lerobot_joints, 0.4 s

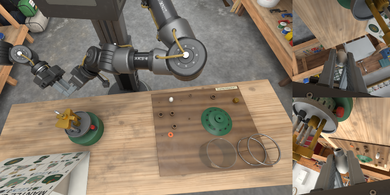R joints 62 36 -92 129 -27 -40 43, 422 -6 212, 35 71 -61, -87 0 -50, 21. L joints 71 36 -101 133 -22 -42 47, 414 14 225, 36 -70 -61, 87 1 50, 19. Torso joints 929. Base. Camera 651 413 735, -43 -13 -89, -17 98 -6
{"right_j1.pos": 62.4, "right_j2.pos": 35.5, "right_j3.pos": -91.8, "right_j4.pos": 129.1, "right_j5.pos": -27.1, "right_j6.pos": -40.0, "right_j7.pos": 42.9, "right_grip.pos": 19, "left_j1.pos": 70.9, "left_j2.pos": 35.8, "left_j3.pos": -101.4, "left_j4.pos": 132.5, "left_j5.pos": -22.0, "left_j6.pos": -42.0, "left_j7.pos": 47.1, "left_grip.pos": 17, "t1.pos": 929.3, "forward.pos": 0.0, "left.pos": 0.0, "turn_left.pos": 0.0}

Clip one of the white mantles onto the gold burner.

{"right_j1.pos": 62.5, "right_j2.pos": 35.5, "right_j3.pos": -91.8, "right_j4.pos": 129.1, "right_j5.pos": -27.2, "right_j6.pos": -40.0, "right_j7.pos": 43.0, "right_grip.pos": 0, "left_j1.pos": 70.8, "left_j2.pos": 35.9, "left_j3.pos": -101.5, "left_j4.pos": 132.6, "left_j5.pos": -22.0, "left_j6.pos": -42.1, "left_j7.pos": 47.0, "left_grip.pos": 42, "t1.pos": 929.3, "forward.pos": 0.0, "left.pos": 0.0, "turn_left.pos": 0.0}
